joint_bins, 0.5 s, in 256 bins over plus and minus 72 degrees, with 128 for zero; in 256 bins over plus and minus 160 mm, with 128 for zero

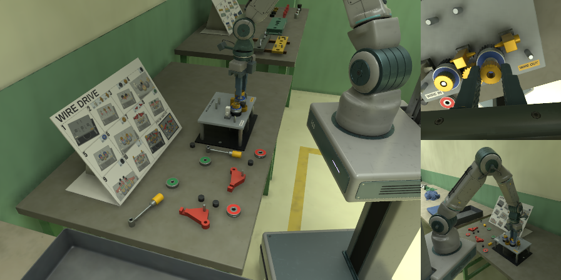R joints 73 34 36 122 -35 34 -157, 367 -288 151, 1 0 -100, -57 -82 0, 24. Torso joints 595. Base. Camera 512 746 677, -3 -81 -58, -100 4 -1

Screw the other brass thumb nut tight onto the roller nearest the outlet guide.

126 130 126 128 126 126 130 1 128 128 128 128
